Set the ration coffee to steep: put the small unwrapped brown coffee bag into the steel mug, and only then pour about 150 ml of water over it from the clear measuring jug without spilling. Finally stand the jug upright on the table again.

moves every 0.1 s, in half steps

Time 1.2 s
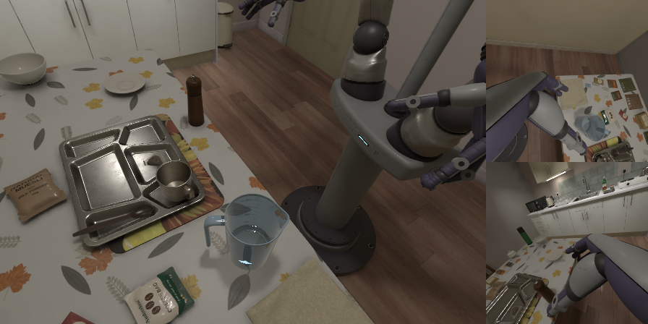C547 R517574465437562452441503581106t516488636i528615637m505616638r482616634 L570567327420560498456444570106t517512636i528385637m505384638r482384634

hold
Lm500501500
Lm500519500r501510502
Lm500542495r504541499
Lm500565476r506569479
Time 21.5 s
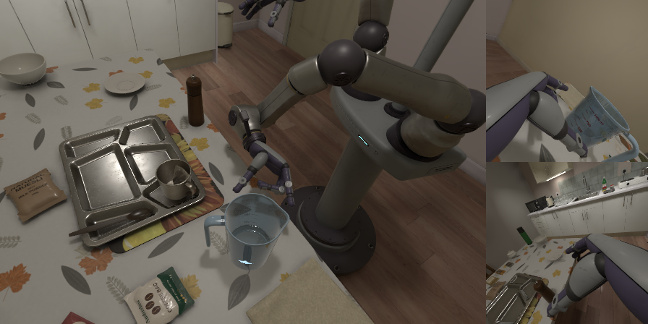C547 R517574465437562452441503581106t516488636i528615637m506616638r482616634 L523634348472525407404500528076t516515635i529383636m505461602r489468589

Lt501523484i503475481m500419524r495432539
Lt503520484i502481482m500411505r492402519
Lt501512488i501490488m500437490r492417498
Lt498505494m500470489
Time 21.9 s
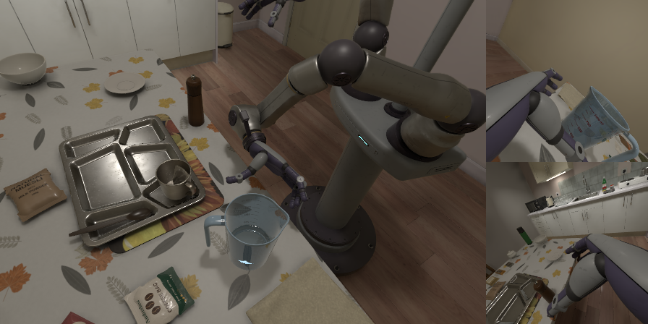C547 R517574465437562452441503581106t516488636i528615637m506616638r482616634 L523634348472525407404500528106t519539618i532357616m506367622r481376623

Lt498502497m500487492r498482492
Li500499499r499490493
L499502494t500496503i499505505m500505505r500502504
L495504485t500492508i499511511m500511511r501511510
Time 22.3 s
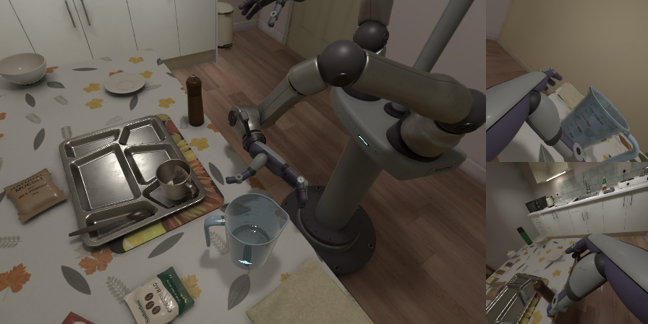C547 R517574465437562452441503581106t516488636i528615637m505616638r482616634 L522634347472525407404500528106t517539617i532358617m506359619r480359616

L490508471t500488510i499512511m500511511
L488512460t500489509i499512510m500510509r501505504
L486514452t500494505i500502501m500501500r500503502
L487512454t500489506i500507503m500504501r500503502
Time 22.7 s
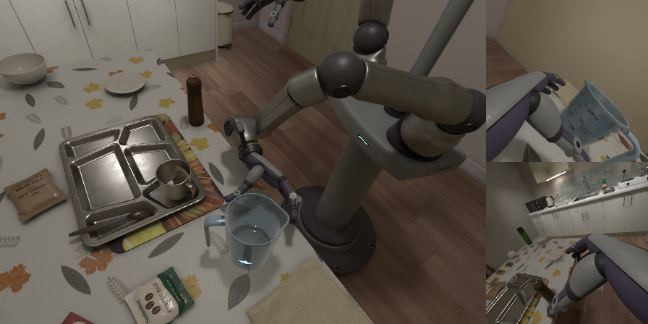C547 R517574465437562452441503581106t516488636i528615637m506616638r482616634 L520637338473525407404500528106t517527627i530369627m506368627r481369624

L487508458t500503498i500502502m500502502
L489506464t500502498m500503503
L489504467t500503498
L492502469t500498501i500503501m500502501
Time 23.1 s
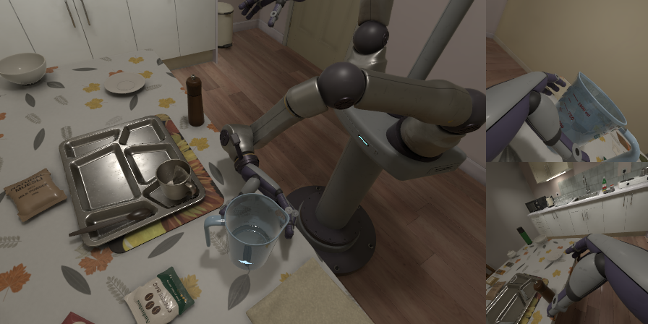C547 R517574465437562452441503581106t516488636i528615637m505616638r482616634 L518638330473525407404500528106t517526627i530372630m506371630r481371625

L493500473t500485506i499510503m500506501
L493502477t500499501i500500499m500499500
L495502485m500498499
Lt500507497i501494498m500497499
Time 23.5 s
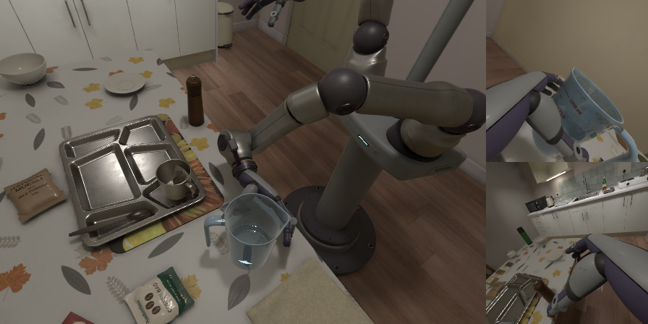C547 R517574465437562452441503581106t516488636i528615637m505616638r482616634 L516639326473525407404500528106t517522630i530375630m505372630r481371625

hold
Lt500499501i500500501m500502502r500502502
L500500500498500500500t500496502i499504503m500504503r500504503
Lt500496503i499505504m500504504r500504503
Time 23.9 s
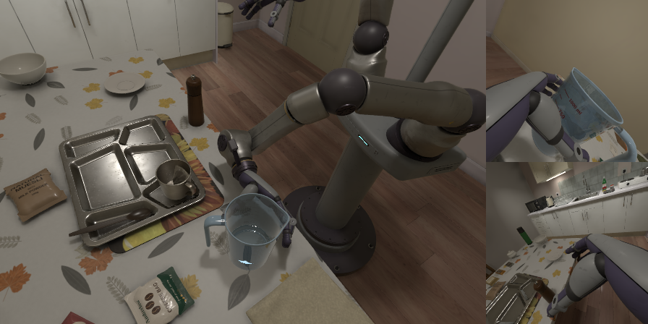C547 R517574465437562452441503581106t516488636i528615637m506616638r482616634 L516639326472524407404500528106t517523630i530374631m506374632r481374628

Lt500497502i499506503m500505503r500505503
Li499506503m500505503r500505503
Li499506503m500506503r500504503
Lt500498501i500499500m500505503r500504503
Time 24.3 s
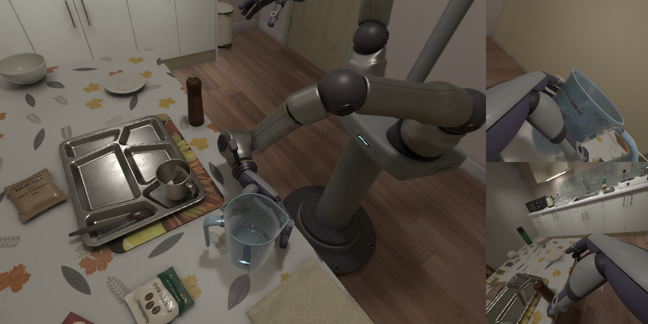C547 R517574465437562452441503581106t516488636i528615637m505616638r482616634 L516639326472524407404500528106t517520631i529381635m505380636r482379631

Lt500497502m500505503r500504503
Lt500495503m500505502r501506502
Lt500495503i500499499m500505501r501506501
Lt500494503m500505500r501506500
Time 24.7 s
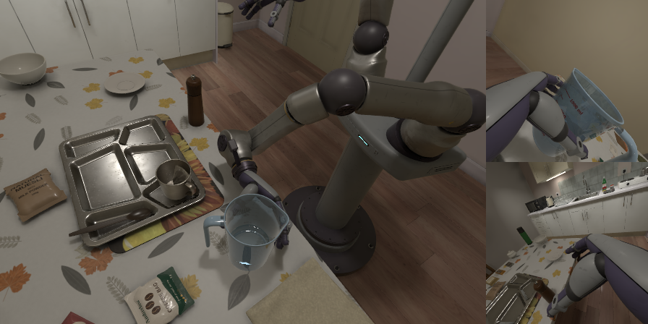C547 R517574465437562452441503581106t516488636i528615637m506616638r482616634 L516639326472524407404500528106t516516634i529378633m506386638r483386634

Lt500500499m500504500r501506500
Lt500491503i500504502m500501500r500501500
Lt501474505i499513504m500507501
Lt501458505i499522506m500512501r500498500
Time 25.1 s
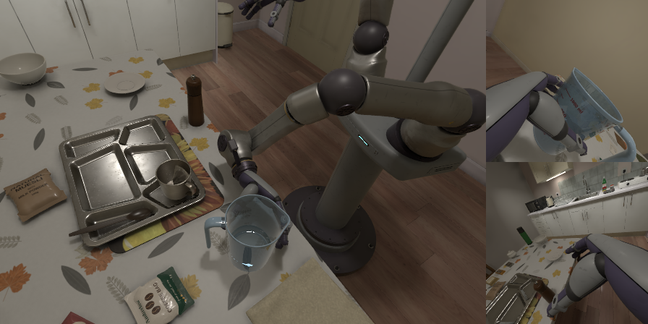C547 R517574465437562452441503581106t516488636i528615637m506616638r482616634 L516639326472524407404500528106t516511636i529379634m505386638r483388634

Lt501453502i498525505m500516500
Lt501457502i498526505m500517500
Li498526505m500518500
Li498526506
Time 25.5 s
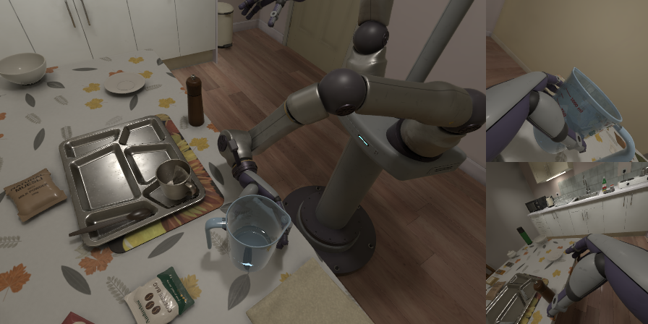C547 R517574465437562452441503581106t516488636i528615637m506616638r482616634 L516639326472524407404500528106t516509636i529379633m506386638r483388634

Li498526506
hold
L500498500
L500492500
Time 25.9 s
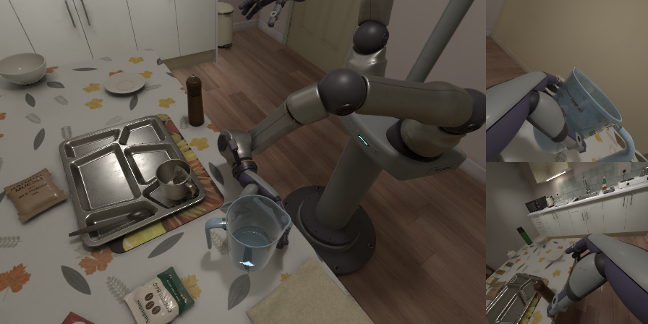C547 R517574465437562452441503581106t516488636i528615637m506616638r482616634 L516638326472524407404500528106t516509636i529379633m505386638r483387634

L500480500
L498462502500502502500
L495444507500506502500t505458502i498526505r500504501
L491428514501510504500
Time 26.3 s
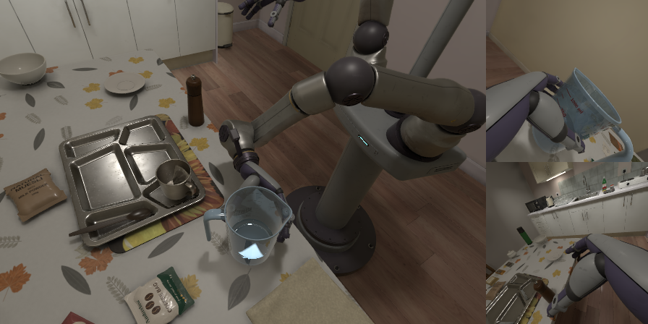C547 R517574465437562452441503581106t516488636i528615637m506616638r482616634 L515629327469524408405499531106t514509636i529380634m505386638r483388634

L488418521500512508500
L483416526500516510500
L476420533502520510500
L466438543504524511500
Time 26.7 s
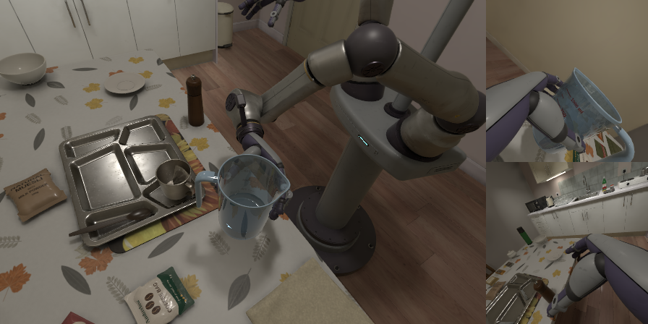C547 R517574465437562452441503581106t516488636i528615637m506616638r482616634 L511614332458522412409493542106t515510636i529380634m505386638r483388634

L456454554505526513500t505458503r500502501
L447474560505526513500
L443490562507528513500t506458503r500503501
L441500563507528513500r500505501
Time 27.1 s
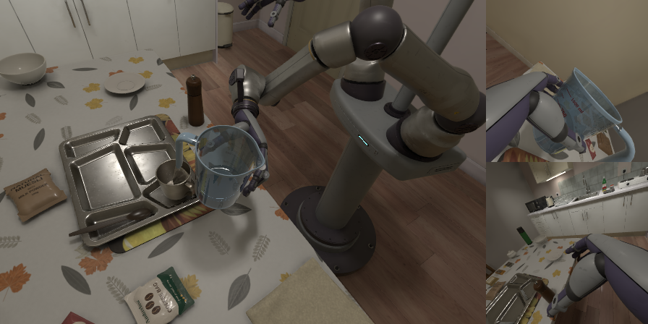C547 R517574465437562452441503581106t516488636i528615637m505616638r482616634 L499608345439521423421482558106t516510636i529380634m505387638r483389634

L443500562507528513500
L441500563506528511500
L443500560508528511500
L441502561509528513500
